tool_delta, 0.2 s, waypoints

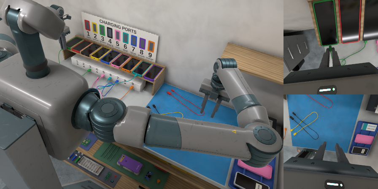R 355 741 692, 0 100 0, 88 0 -48, 40. L -500 855 1368, 0 100 -1, 88 0 -47, 11. Base. Camera 1839, 4 68 73, 100 -6 0

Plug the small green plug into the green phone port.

R501500500500500500500 L511500500500502500494 B500500500
